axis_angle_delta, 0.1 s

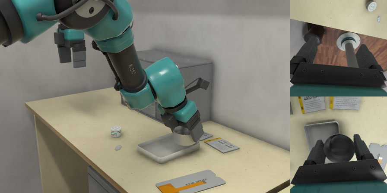R 833 -12 75, 50 3 -87, 7 -100 0, 67. L 673 352 237, 0 0 -100, 0 -100 0, 94. Camera 250 -584 414, 58 76 -28, 79 -61 -1

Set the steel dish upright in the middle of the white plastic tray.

right position: -1.9 4.0 -0.3; rotation: 0.00 0.00 1.00 0.5; gripper: 6.0
